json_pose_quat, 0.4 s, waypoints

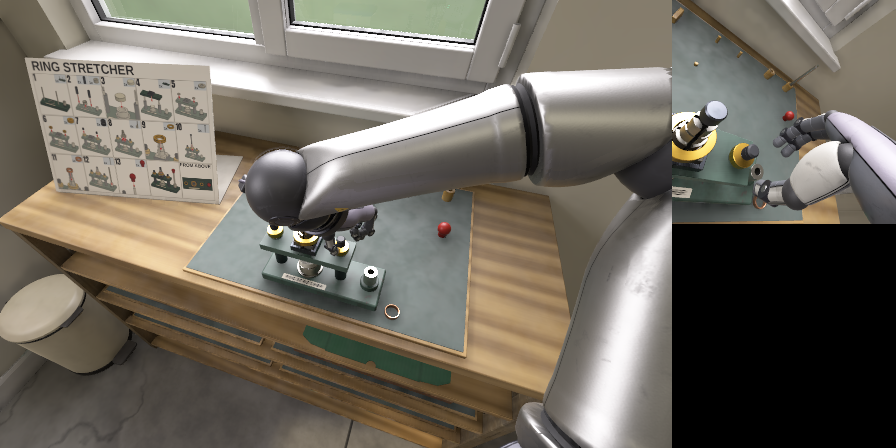R 415 -95 965, 1 -2 -100, 50 -86 2, 37, tips 12 14 105, 20 64 106, 5 64 105, -8 34 55. Base. Head -12 49. Camera 127 -17 1338, 65 -14 -75, -21 -98 0
{"arm": {"position": [0.415, -0.095, 0.965], "rotation": [0.010, 0.965, 0.261, 0.003], "gripper": 0.037, "thumb": [0.012, 0.014, 0.105], "index": [0.020, 0.064, 0.106], "middle": [0.005, 0.064, 0.105], "ring": [-0.008, 0.034, 0.055]}, "base": [0.000, 0.000, 0.000], "head": [-0.211, 0.847]}

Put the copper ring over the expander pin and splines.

{"arm": {"position": [0.354, -0.164, 0.876], "rotation": [0.001, 0.983, 0.181, -0.001], "index": [0.020, 0.064, 0.105], "ring": [-0.008, 0.034, 0.056]}}
